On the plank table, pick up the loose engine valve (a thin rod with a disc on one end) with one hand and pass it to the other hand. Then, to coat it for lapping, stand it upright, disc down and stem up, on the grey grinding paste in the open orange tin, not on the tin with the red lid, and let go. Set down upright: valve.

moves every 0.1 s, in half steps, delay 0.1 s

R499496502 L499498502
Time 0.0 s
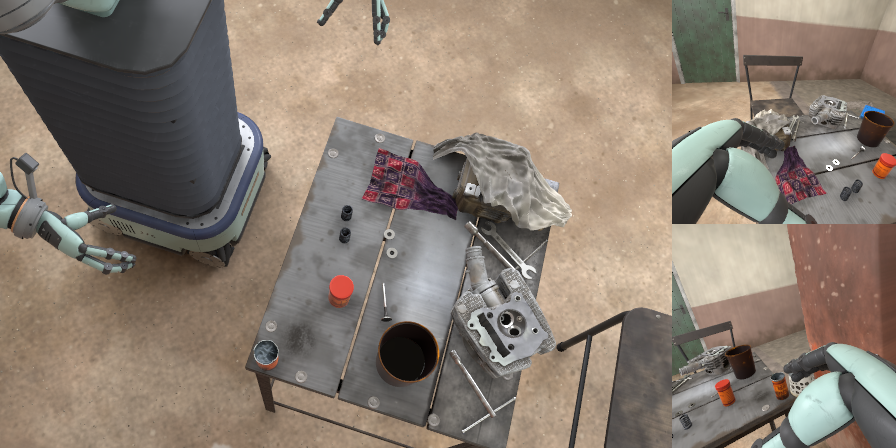C567 R431747345581550531542490410081t513490603i518589604m503590605e336716404 L521730434474566430404490527080t513510603i518411604m503411605e493737533

R499502502 L499502502
R499516502e503516503 L499516502e507514504
R499532502e507530504 L500534500e515530505
R500544500499500502500e512542508 L502548501499500502500e515544505
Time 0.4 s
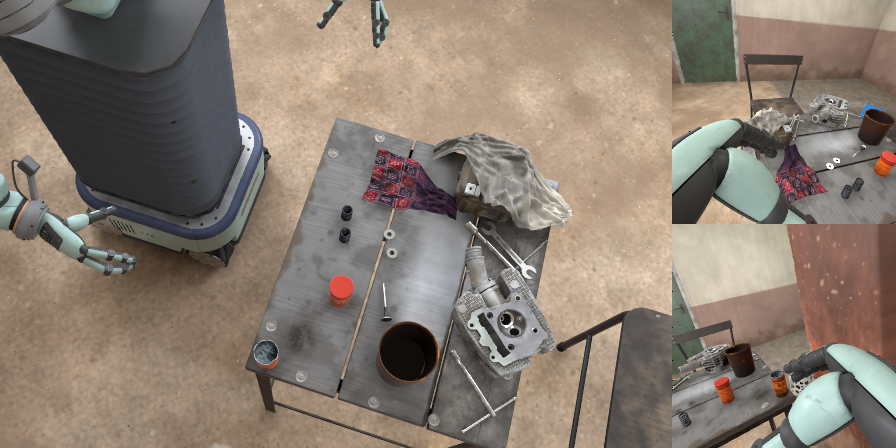C567 R430750345581550532542490410081t513490603i518589604m503590605e336718405 L521734434474566430404490526080t513510603i518411604m503411605e493738534

R502546501e515546511 L502550501e511546504
R500544500e515544511 L499546502e511546504
R497540501500500500500e513542511 L499540502e515544500
R497538501e513540511 L497536501e517544499
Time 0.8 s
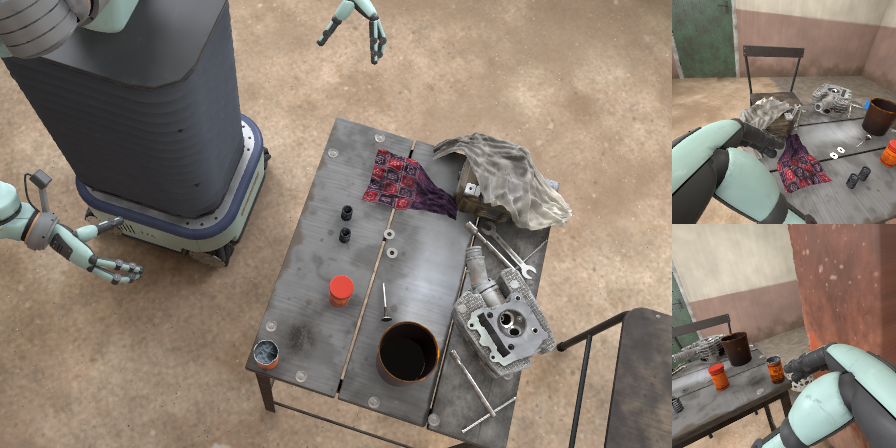C567 R431761345580551531542491410081t513490603i518589604m503590605e339727407 L521745434473566430404489527080t513510603i518411604m503411605e496748535

R499536502e513540511 L497534501500500500500e518544497
R499534502e515540511 L499534502e518544497
R499532502e515540513 L499530502e521542499
R497522501501500498500e513534513 L497518501e528538497
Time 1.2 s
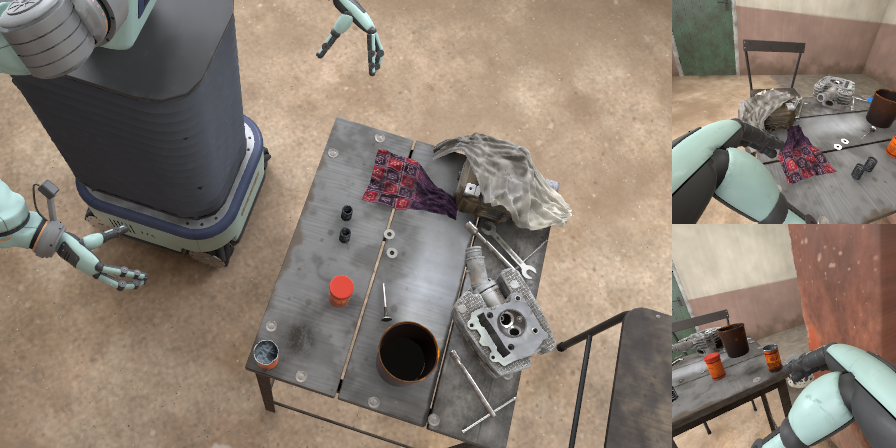C567 R431770345580551532542491410081t513490603i518589604m503590605e343736409 L521754434473566430404489526080t513510603i518411604m503411605e500759535

R497504501499500497500 L496500501499500497500e522518497
Le508502501
hold
L497500503
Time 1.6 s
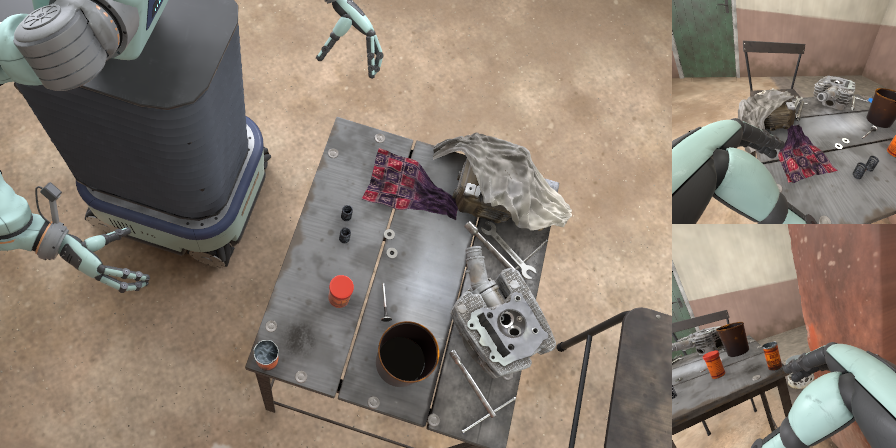C567 R431772345581550531542490410081t513490603i518589604m503590605e344741411 L521755433474566430404491526080t513510603i518411604m503411605e504763534

hold
hold
Ri499500500m500496500
Ri498500500m500476497
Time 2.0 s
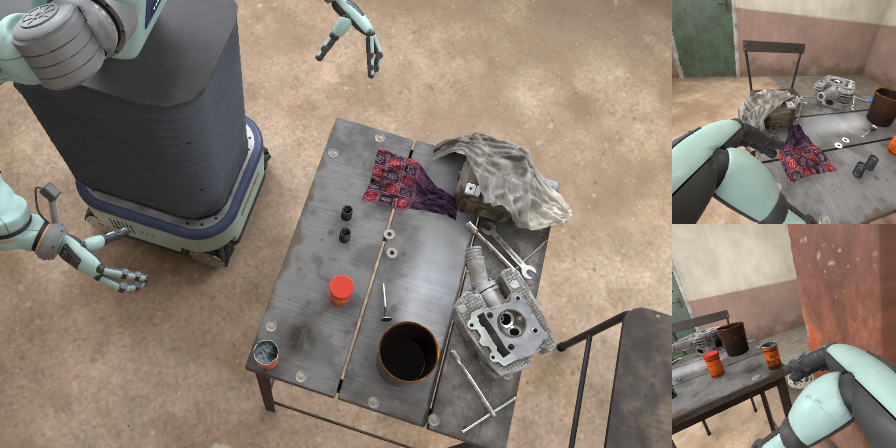C567 R431772345581550531542490410081t513490603i518589604m503590605e344741411 L521755434474566430404490526080t513510603i518411604m503411605e504763534

Ri496500500m501455480 L497498501
Ri496500500m501455466
Rm501472462
Rm501490476
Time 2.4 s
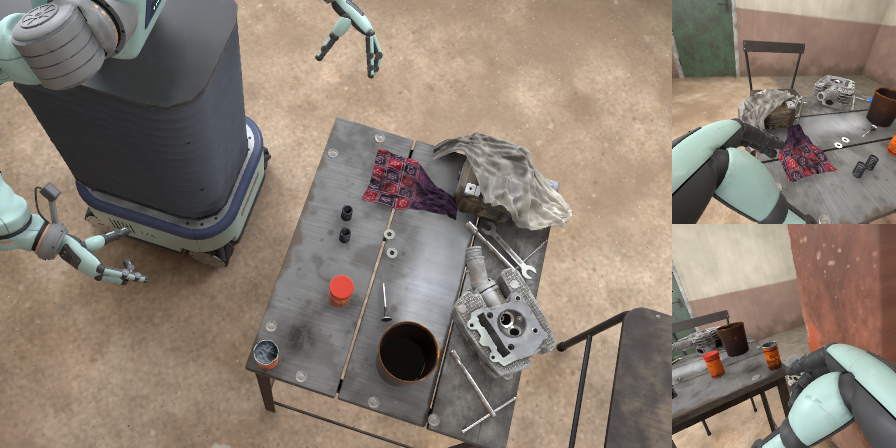C567 R431772345581550531542490410063t513490603i514589604m504542580e344741411 L521755434474566430404490526080t513510603i518411604m503411605e504763534

hold
Rm500499496
Rm500500498
Li499500500m500504500
Li498500500m500524497
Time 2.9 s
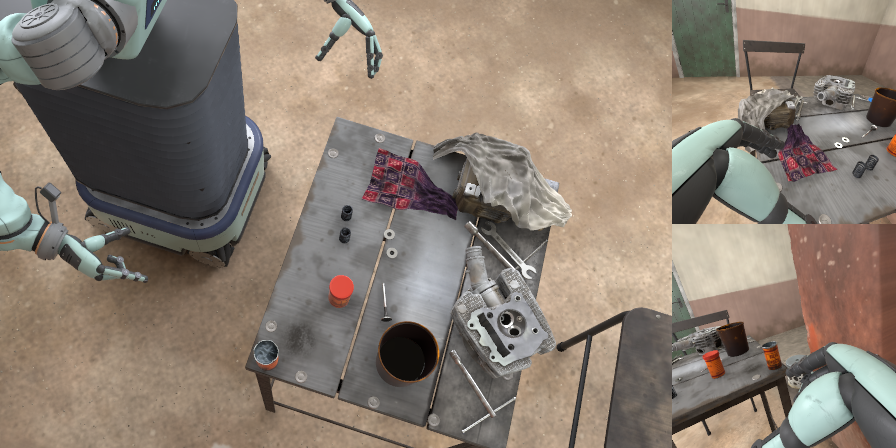C567 R431772345581550531542490410060t513489603i513588604m505537563e344741411 L521755434474566430404490526080t513510603i518411604m503411605e504763534

Li496500500m501545480
Li496500500m501545466
Lm501528462
Lm500509477
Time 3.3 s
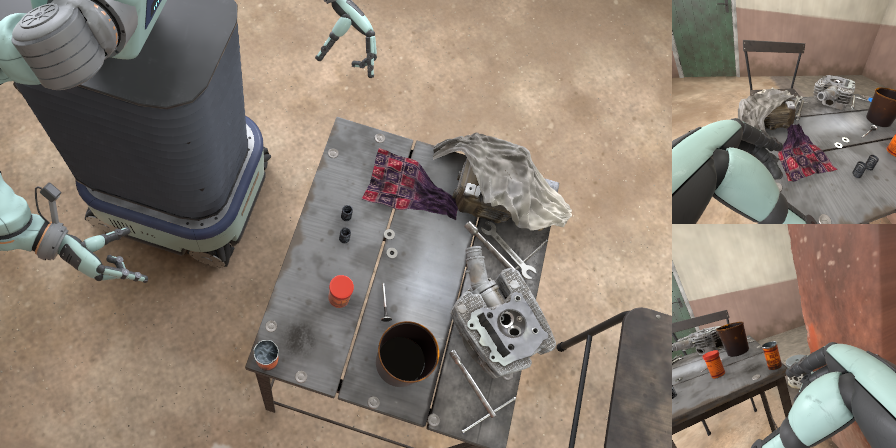C567 R431772345581550531542490410060t513489603i513588604m505537562e344741411 L521755434474566430404490526065t513510603i514411604m504453588e504763534

Lm501502490
Lm501501496
R500498500t500502501i500498501
R516498497500494500500t500507501i500493499
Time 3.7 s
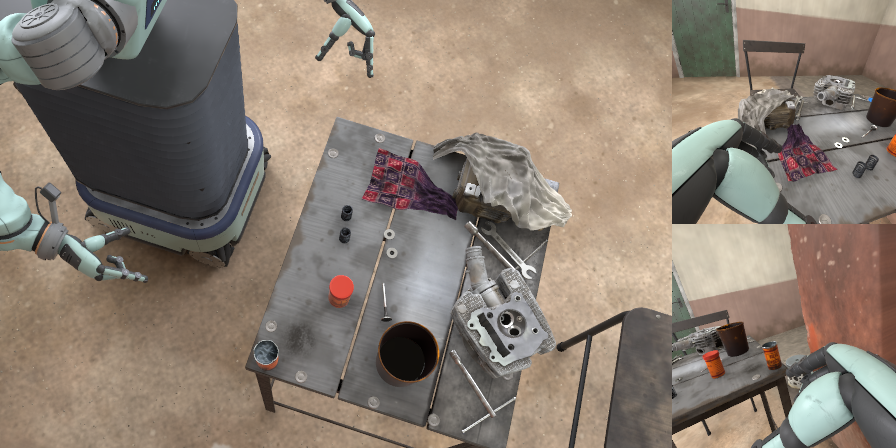C567 R431772345581550531542490410060t513489603i513588604m505537562e344741411 L521755434474566430404490526060t513511603i513412604m505463564e504763534

R536498493499488502500t500510498i500488494
R548498488499486502500t500512494i500487489
R557500487497484501500i500489488
R573500482496480505500i500490492
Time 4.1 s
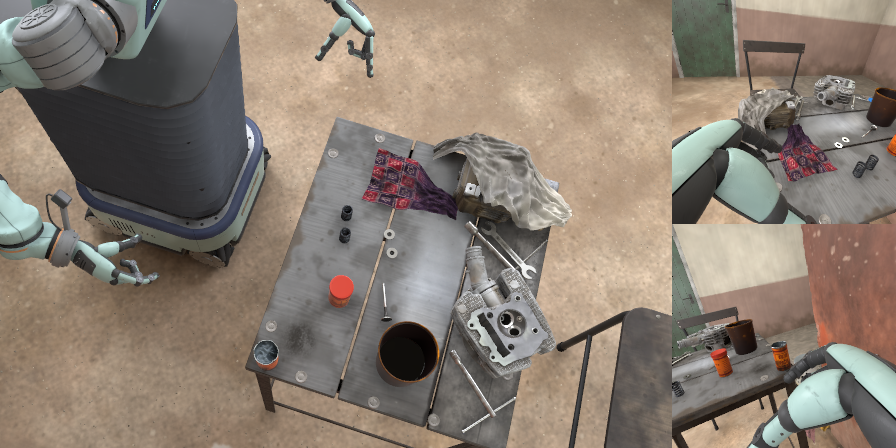C567 R437772344578551537548490413044t512499602i513574599m505537562e344742402 L521755434474566430404490526060t513511603i513412604m506464562e504763534

R587500478496478507500t497498492i501491496
R598498477492476506500i500498499
R602498479489474507500t498499488i500497500
R602496479489474507500t499506492
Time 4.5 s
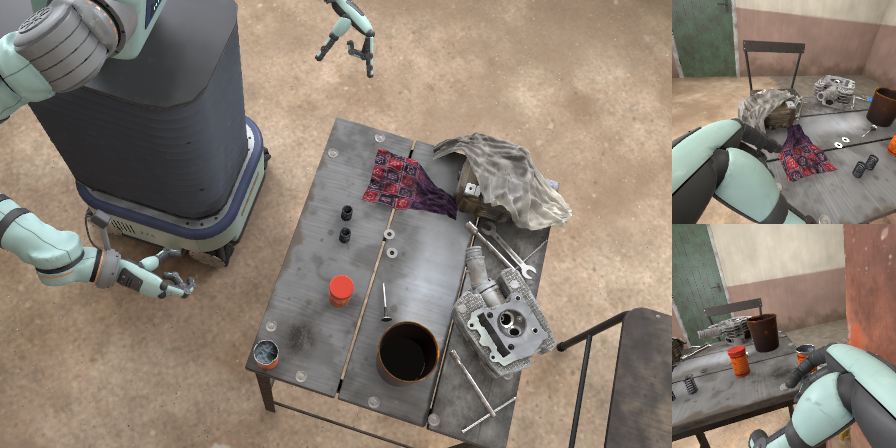C567 R453773340570555547561490421030t514508601i514564592m505537562e351744376 L521755434474566430404490526060t513511603i513412604m506464562e504763534

R602494479489476509500t500510495
R604492479487476508500t500504500i501495498m500500499
R604492479485476508500t500496500i500499500m500499500
R605492482482476509500t501501499m500500501
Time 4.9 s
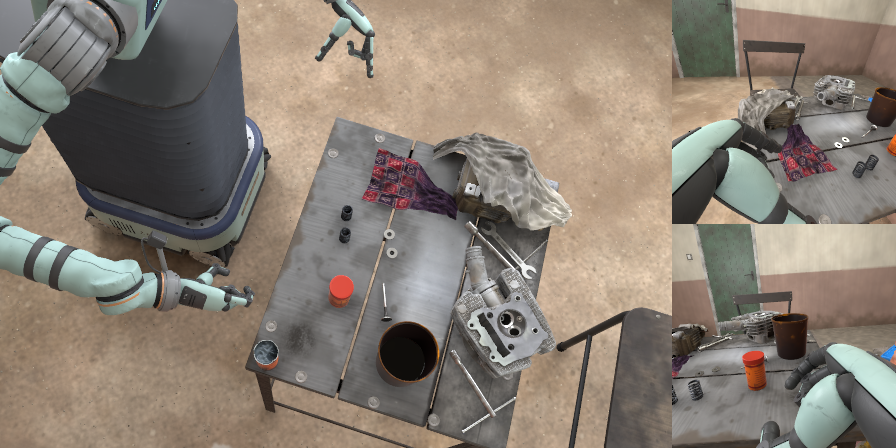C567 R479773335554563555578488438023t513514592i514561591m505537562e369743351 L521755433474566430404490526060t513511603i513412604m506464562e504763534

R604490484477476511500t500505498i500498500m500499500
R604488484475474511500t501514496i502490496m500500498
R604486486473474512500t500503499i500501500m500501500
R603484488467474512500m500500501
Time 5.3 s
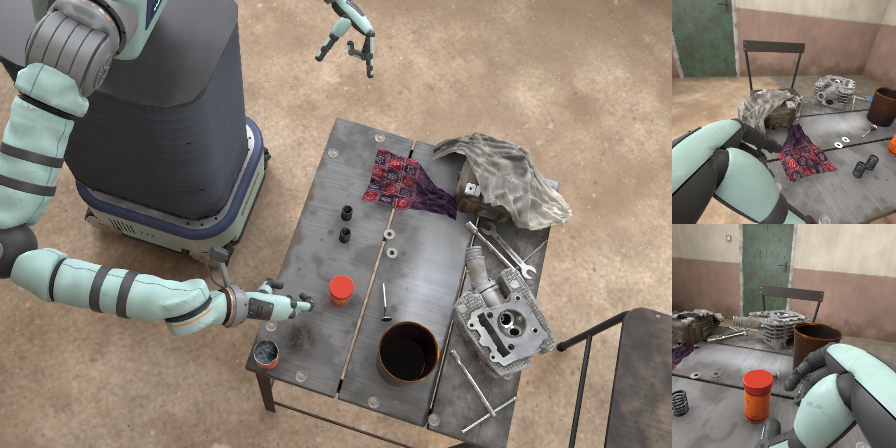C567 R502772330538575554589486457017t513517590i514557590m505536562e394741336 L521755433474566430404490526060t513511603i513412604m506464562e504763535

R602484490462472513500m500500501
R594484495458474513500
R584484500453476514500
R573488503451478513500
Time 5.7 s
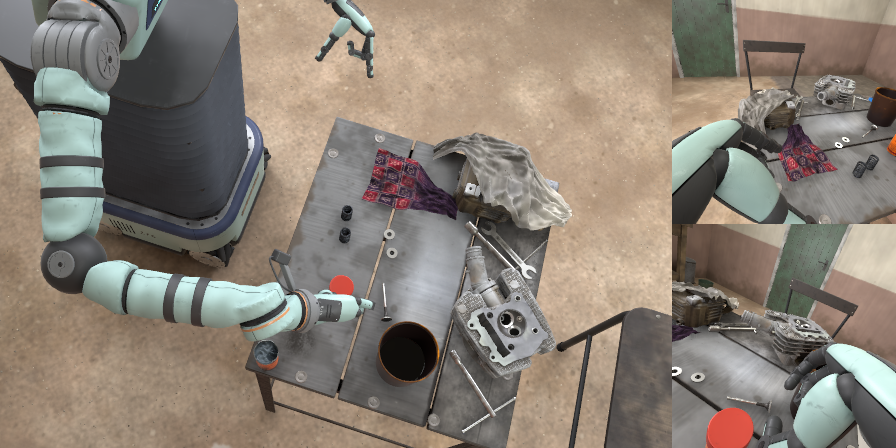C567 R524770327520591537597487480019t513517590i514561591m505536562e420737331 L521755433474566430404490526060t513511603i513412604m506464562e504763535

R561494507450482511500
R549502512448486510500
R538508513448488510500
R525516513449490508500
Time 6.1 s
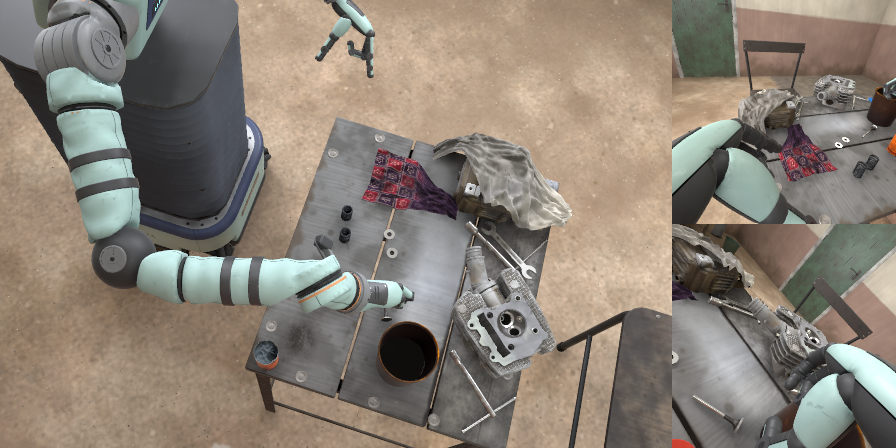C567 R537770326508600503600492498019t513517590i514561591m505536562e438734332 L521755434474566430404490526060t513511603i513412604m506464562e504763535

R518526514449494507500
R512544515452498505500
R506558513461500504500
R501564509477500501500
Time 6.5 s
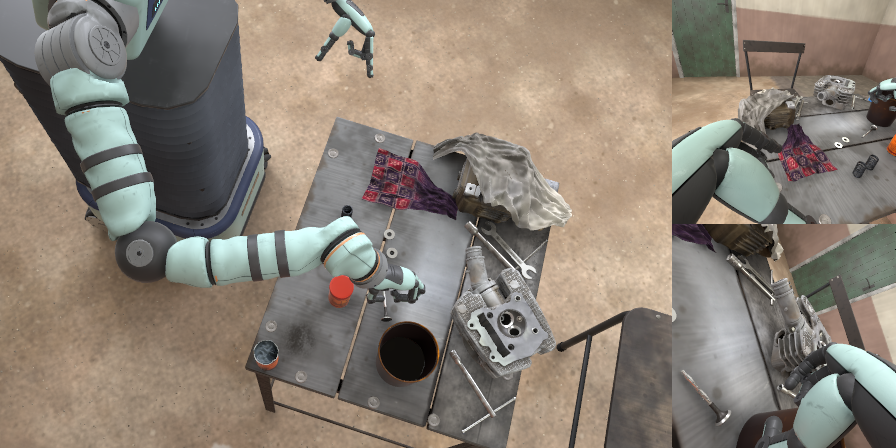C567 R542775327503595470600498504019t513517590i514561591m505536562e444736335 L521755434474566430404490526060t513511603i513412604m506464562e504763535

R500560506
R497546503
R497530501
R497514501
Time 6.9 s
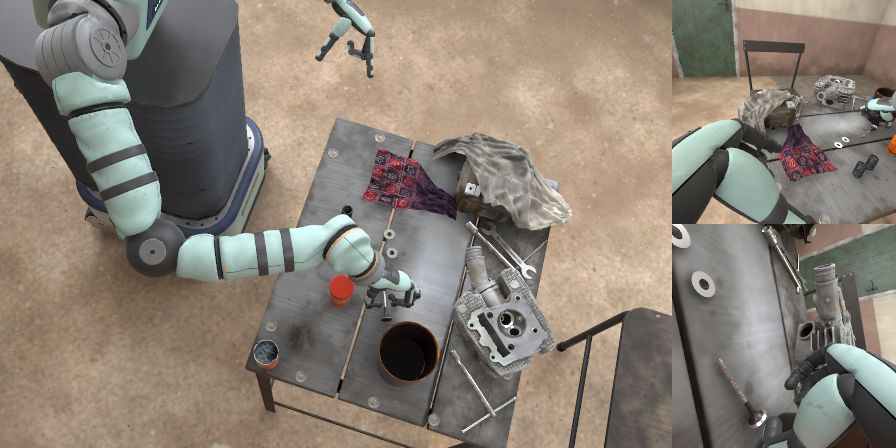C567 R542790328502590457600500504019t513517590i514561591m505536562e445743339 L521755434474566430404490526060t513511603i513412604m506464562e504763535

hold
hold
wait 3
R497494501
R497492503
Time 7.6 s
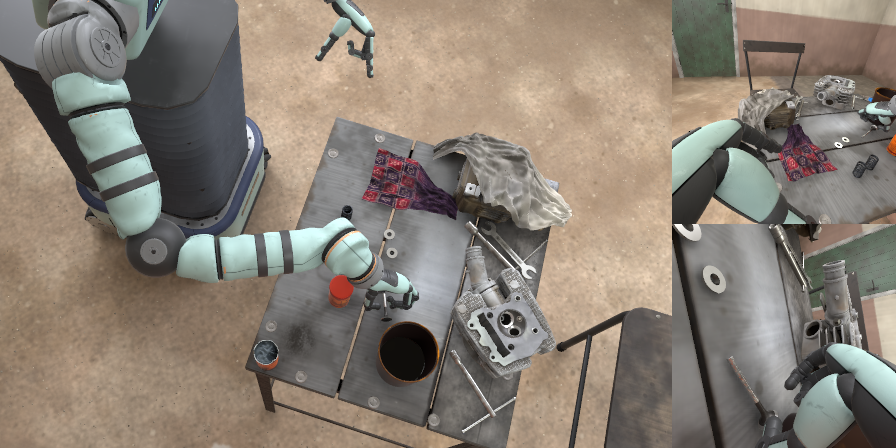C567 R542792328502590457600500504019t513517590i514561591m505536562e445744339 L521755434474566430404490526060t513511603i513412604m506464562e504763535

hold
hold
Rt500501500i500499500
R497500501t501505500i501495500
R497504501499500502500
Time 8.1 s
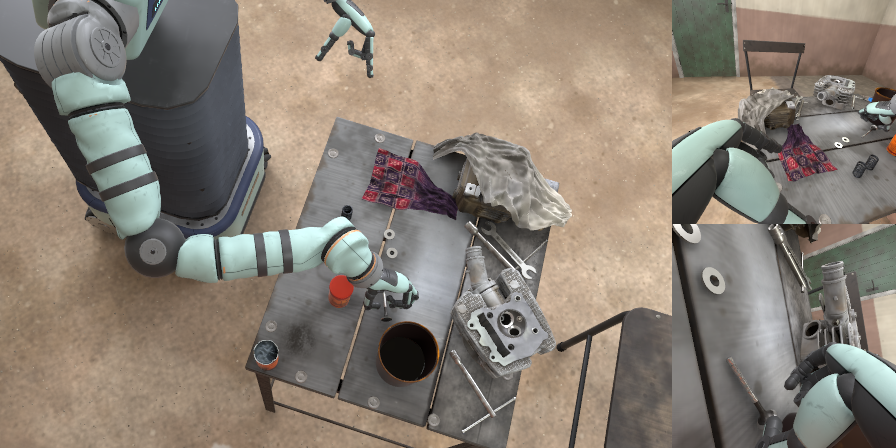C567 R542792328502590457600500504018t513517590i514561591m505536562e445744339 L521755434474566430404490526060t513511603i513412604m506464562e504763535

R497506501i501495500
R499506502t500502500i500497500
R497508501t500502500
R498508499498500499500t500502500
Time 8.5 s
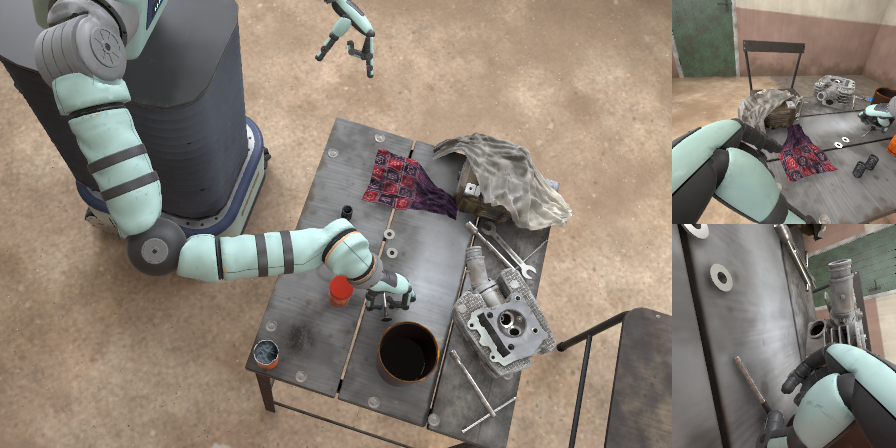C567 R542794328501590457600501504011t514522590i515555591m505536562e445745340 L521755434474566430404490526060t513511603i513412604m506464562e504763535

R498508499t500499500i500498500
R497508501i500499500
R499508504t501500500
R499506504t500504499i500497499m500500498
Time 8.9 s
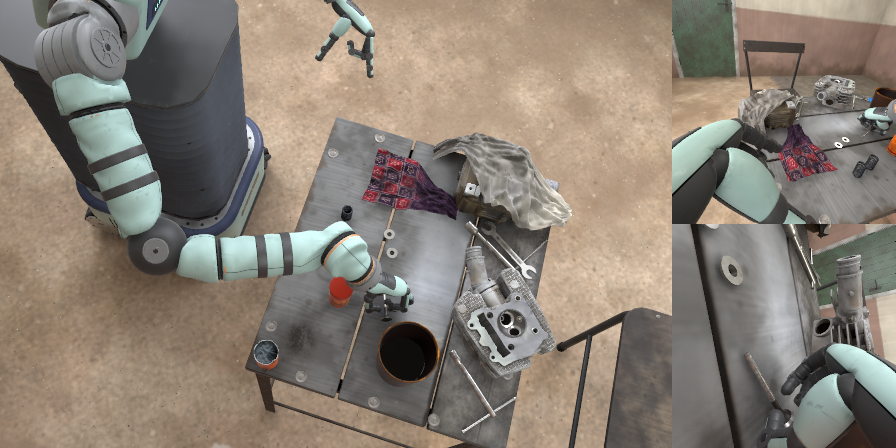C567 R542797328501590456600500504010t514522590i515554591m505536562e445746340 L521755434474566430404490526060t513511603i513412604m506464562e504763535

R499506502t500500501i500501500m500500499
R497504501t500500501i500501500m500500501
R497502501t500500501
R499496502
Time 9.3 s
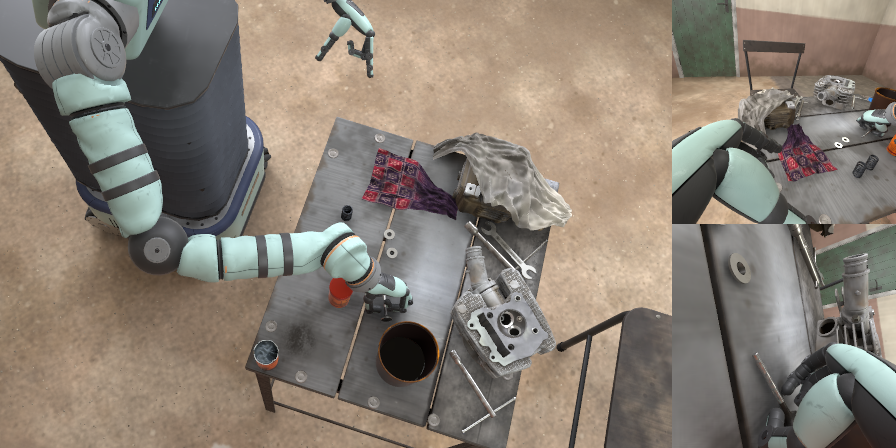C567 R542798328502590456600500504008t514524590i515554591m505536562e445747341 L521755434474566430404490526060t513511603i513412604m506464562e504763535

Ri500501501
hold
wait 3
R498496499
Rt501503499i500497500
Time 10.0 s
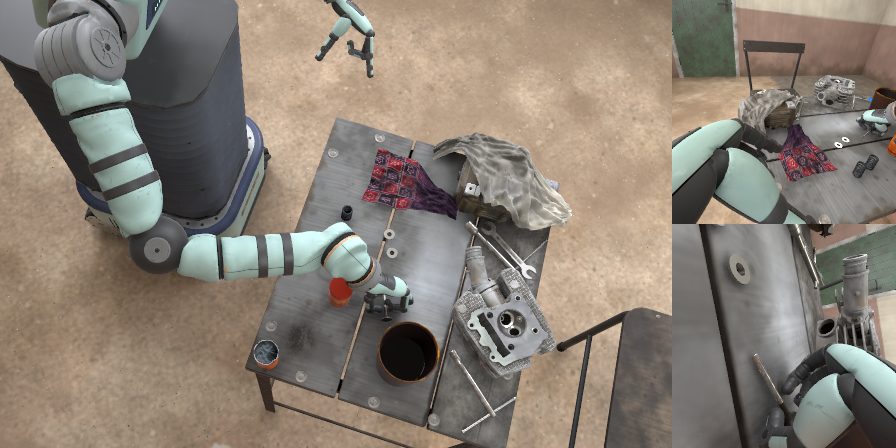C567 R542798328502590456600500504008t514524591i515554592m505536563e445747341 L521755434474566430404490526060t513511603i513412604m506464562e504763535

R497496501t500505500i500495500
hold
Rt500503500i501495500
Ri500495500
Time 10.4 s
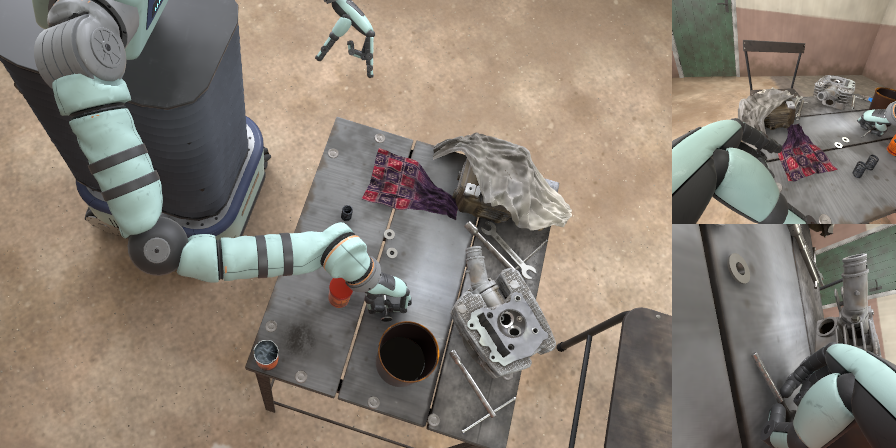C567 R542798328502590456600500504002t514528591i515550592m505536563e445747341 L521755434474566430404490526060t513511603i513412604m506464562e504763535

Ri500495500
Rt500502500i500495500
Rt500503500i501495500
Rt500499500i500499500
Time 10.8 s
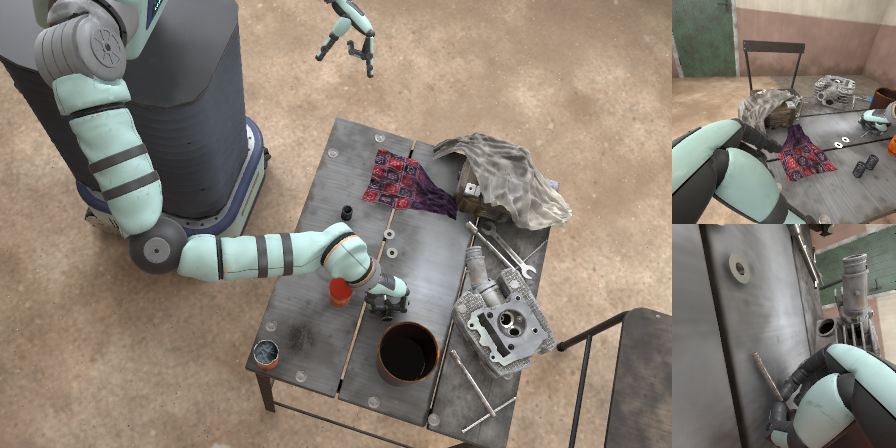C567 R542798328502590456600500504000t514530591i516545592m505536563e445747341 L521755434474566430404490526060t513511603i513412604m506464562e504763535

Rt500502498i500498498m500500499
Rt501503497i501497497m500500497
Rt501504498
Ri500498499m500500497
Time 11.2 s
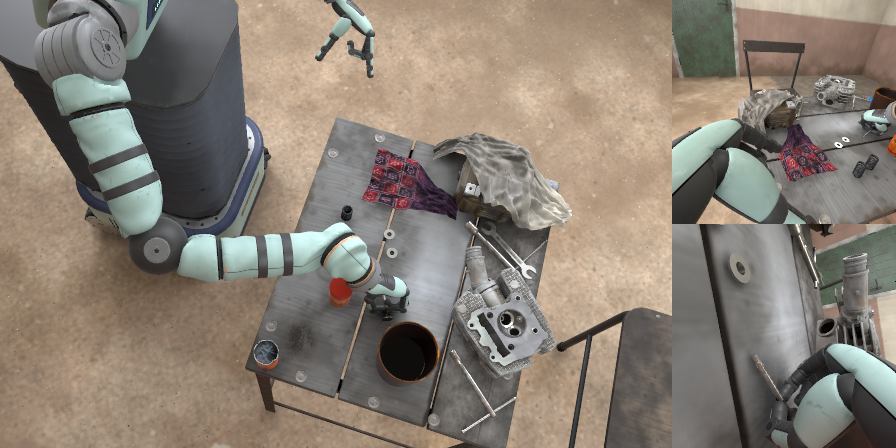C567 R542798328501590456600500504000t515530590i516544591m505536561e445747341 L521755434474566430404490526060t513511603i513412604m506464562e504763535

Rt500502500i500498500m500500497
hold
R499494502 Lt500498501i500503501
R499486502504498501500 L500496494499504497500t500492501i500508499
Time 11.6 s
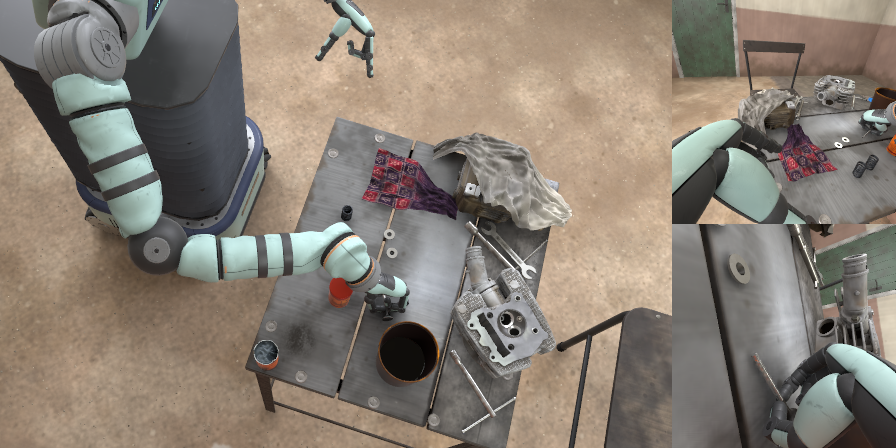C567 R542798328502590456600500504000t515530590i516544592m505536558e445747341 L521755434474566430404490526060t513511603i513412604m506464562e504763535

R499474502510498501500 L502494486499508496500t500490498i500512493
R498462506516498501500 L504492480498512493500t500488494i500512489
R496452511522498503500 L507492473498516493500i500510488
R497448522528498503500 L509492465497520491500i500510492
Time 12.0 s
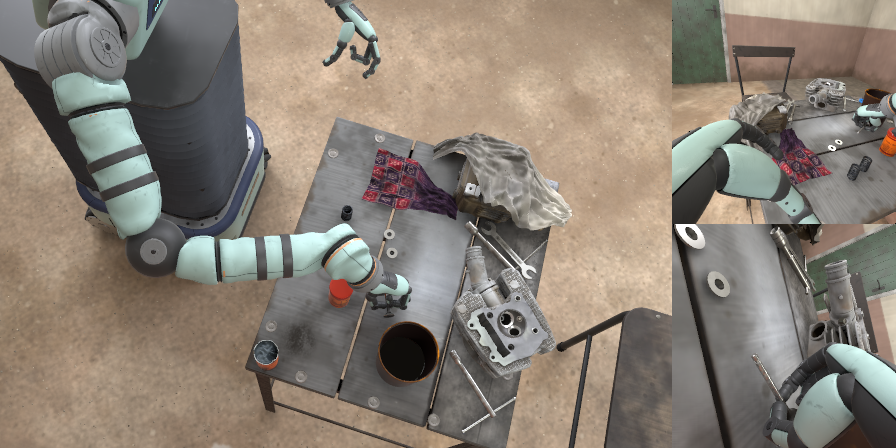C567 R542793329501594465600501506000t514530590i516544592m505536557e445744339 L522755430471567431406494533038t513497602i513428597m506464562e505762533

R498448533532496504500 L511490459496524488500t497502492i501510496
R495452547534496505500 L509490459496526486500i501509499
R494460557536496506500t501503499i501497498 L509490461496526486500t499501488i501505500
R493468565537496504500m500501499 L508492463496526486500t499494492i500505500
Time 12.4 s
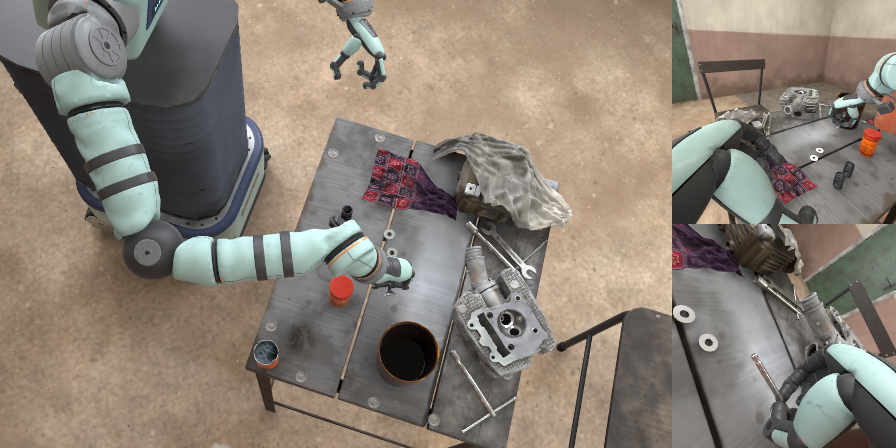C567 R541783338498599488600503509000t514530590i516544592m505536557e445739337 L524753421465568436414503550029t513493597i514439591m506464562e510759527

R493474573537496504500t501504499i501496498 L507494465494528485500t500490495i500504500
R489482578536496506500i500496498m500501498 L507496466494528485500t500490497
R487486584536496506500m500500498 L506496468496526486500t501491499
R486488586536496506500 L503496472497526484500t500497499i500502499
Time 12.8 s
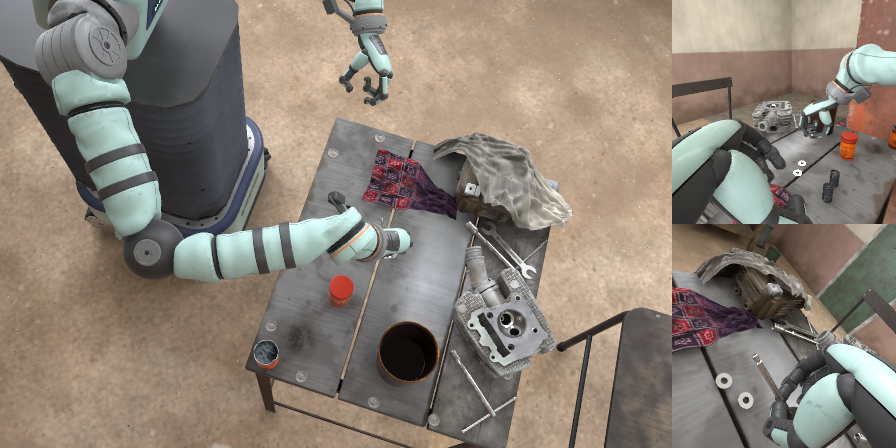C567 R539778355495599515599503513000t515531590i516544592m505537556e446738337 L526753413459570442427514567017t513484591i514444591m506464562e514756522

R484490587535496503500 L502498475497528484500t501495498i502509496m500500498
R479492588535498503500 L501500477496528486500t501500500i500500501m499500500
R478490587536496506500 L499500479496528486500t501497500i500498501
R475488582536496506500 L497500482496528486500t500496499i500501500m500499500
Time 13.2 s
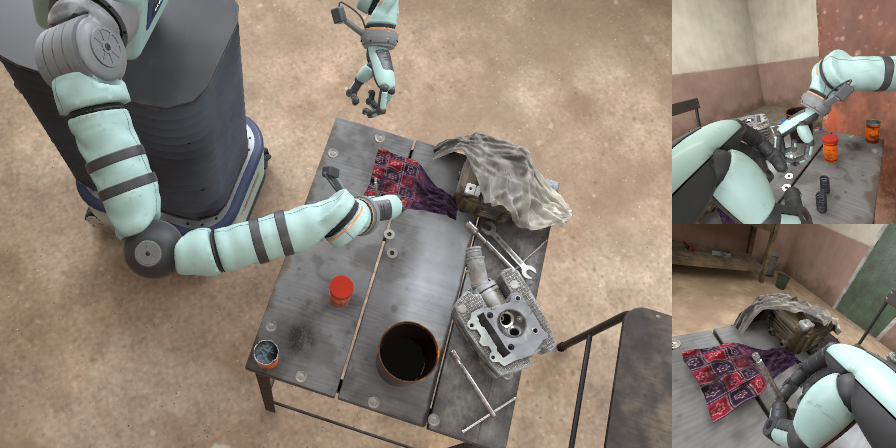C567 R536777375492591540599502516000t515531591i516544592m505537555e445742338 L526753407455574449445523580011t514479590i515447591m505464562e517752517

R472488579536496506500 L499502485496526486500t500498500i499498500m500500501
R470484572537496504500 L496502486496526486500
R469482563535496503500 L495504490496524486500
R471480549528496503500 L494504494497520489500
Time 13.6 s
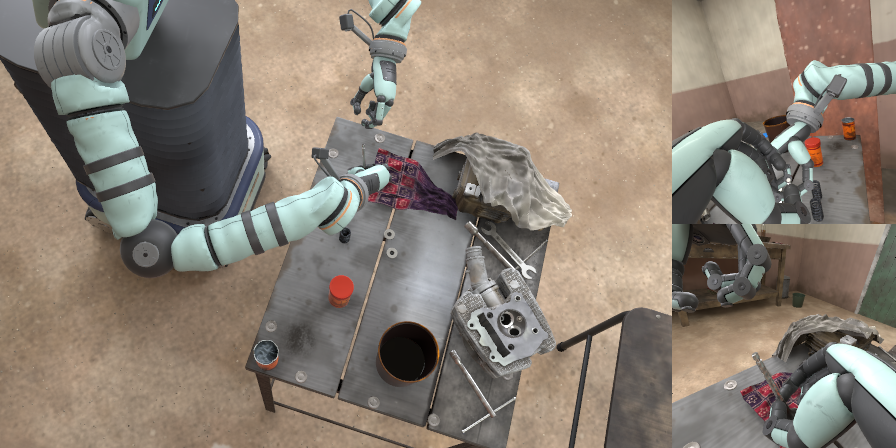C567 R529774392487577563598501519000t515531591i516544592m505537555e442747340 L526755403454577456465530589010t514477590i515445591m505464563e519750511

R475480536522498503500 L495502496498516493500
R481484525518498504500i501497498 L496500499497512495500
R487488515512498502500t500502499i500498499 L497500501499508496500
R491492508m500500501
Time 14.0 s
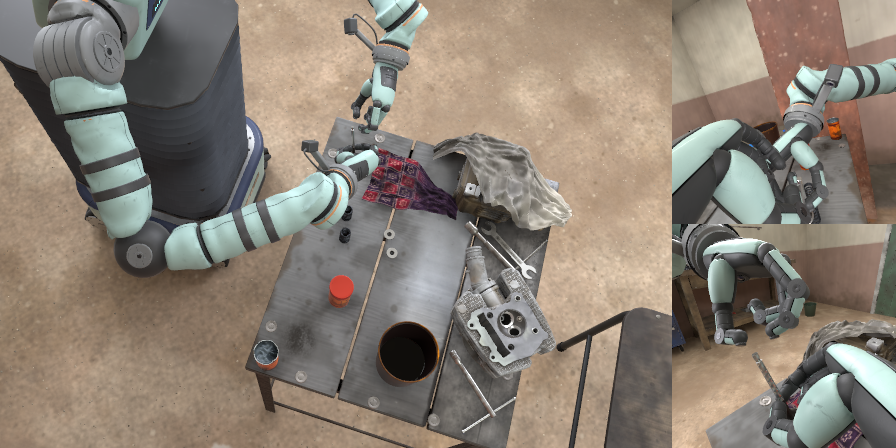C567 R525770399484565574598500521000t515531591i516544592m505537555e439751341 L525756402453579460477533592010t514477590i514444591m505464563e519749508

Rm500500502
hold
hold
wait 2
R499498502 L497494503
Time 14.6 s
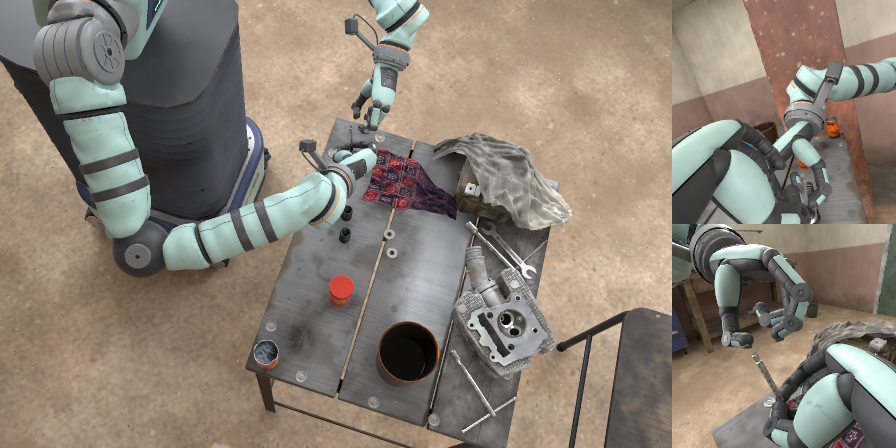C567 R524770400484564575598500521000t515531591i516544592m505537557e438751341 L525756402453579461478532592010t514477590i514444591m505464563e519749507

hold
hold
R499496504
hold
Lt500498500i500502500
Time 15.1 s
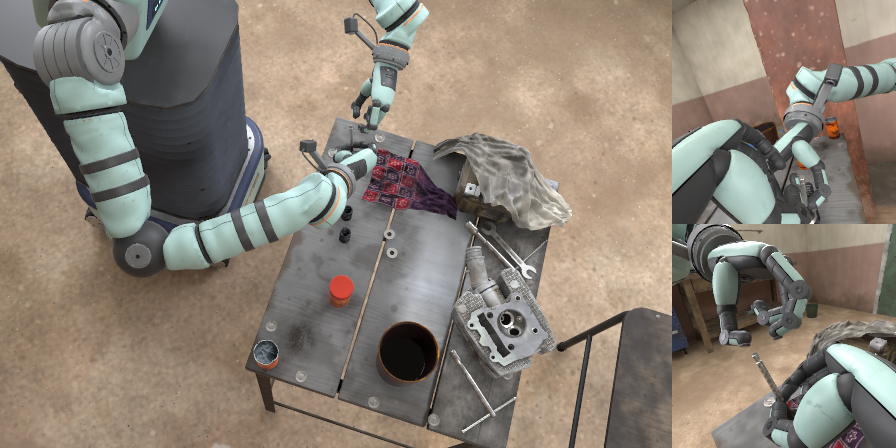C567 R524770400484564575598500521000t515531591i516544592m505537557e438751341 L525756402453579461478532592010t514477590i514444591m505464563e519749507

L494502500m500500499
L491510497499500497500
L489514494
L489514494
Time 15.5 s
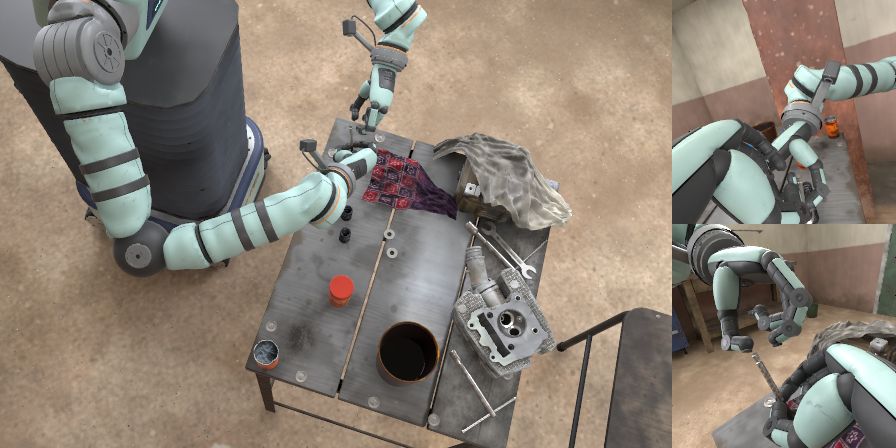C567 R524770400484564575598500521000t515531591i516544592m505537557e438751341 L524757402454579461478533592008t514475590i515446591m505464562e518750507

L491512495i500502500
L491508495t500498499i500504499m500500498
Lt500497499m500500497
L497498501t500501500i500499500m500499501
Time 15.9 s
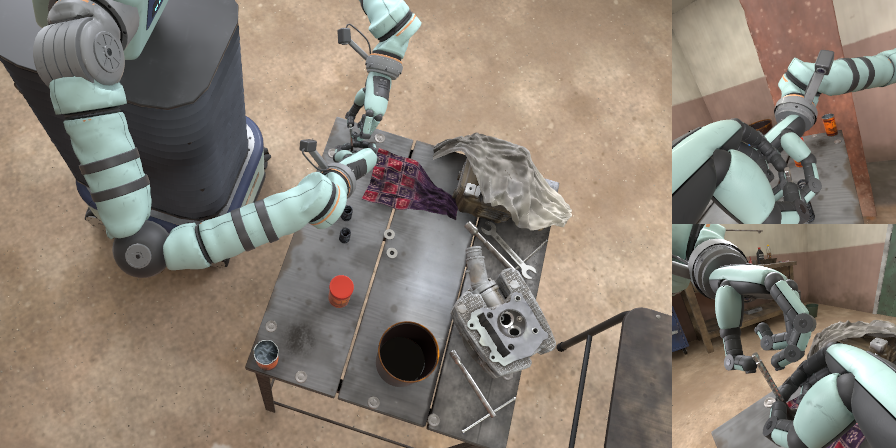C567 R524770400484564575598500521000t515531591i516544592m505537557e438751341 L523760400454580461479533592006t514475590i515447591m505464561e517752506

Lt500500501i500501501
Lt500498501i500504501
Lt500497501m500500501
Lt500496500i501505500
